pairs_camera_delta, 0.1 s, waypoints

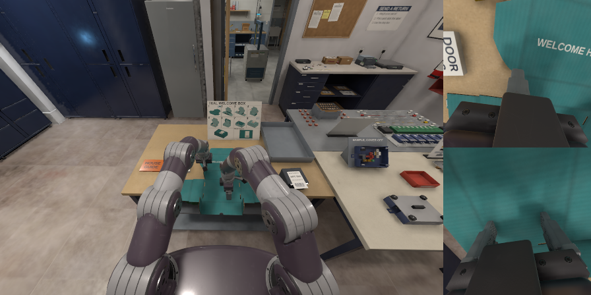R 41 253 860, 6 72 69, 1 -69 72, 80. L -103 116 954, 1 55 83, 100 1 -1, 0. Base. Camera 1654, 0 -72 -69

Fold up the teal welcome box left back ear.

R: position x=+1 y=+5 z=+4 rotation rx=+0.3 ry=+0.5 rz=-0.2 grip=+1 | L: position x=+0 y=+0 z=-25 rotation rx=-0.4 ry=-0.1 rz=+0.0 grip=+1 | base forward=+0 left=+0 turn_left=+0.0
